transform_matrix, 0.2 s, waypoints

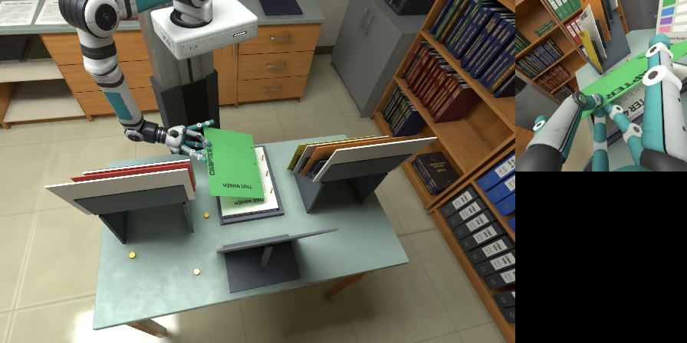R 361 -125 151, 59 78 -23, -5 -24 -97, 0, tips 0 -8 146, 100 -33 140, 5 5 147, -6 4 146, -100 -32 140. Base. Camera 990 -401 978, -43 37 -82, 56 83 8
matrix: 0.806 -0.052 0.589 0.361 -0.582 -0.245 0.775 -0.125 0.104 -0.968 -0.228 0.151; gripper: 0.000; thumb: 0.000 -0.008 0.146; index: 0.100 -0.033 0.140; middle: 0.005 0.005 0.147; ring: -0.006 0.004 0.146; little: -0.100 -0.032 0.140
base: 0.000 0.000 0.000

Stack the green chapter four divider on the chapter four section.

matrix: 0.808 -0.058 0.586 0.379 -0.582 -0.238 0.778 -0.116 0.095 -0.970 -0.226 0.146; gripper: 0.012; thumb: 0.000 0.014 0.130; middle: -0.009 -0.010 0.132; ring: 0.008 -0.012 0.132
base: 0.000 -0.001 0.001
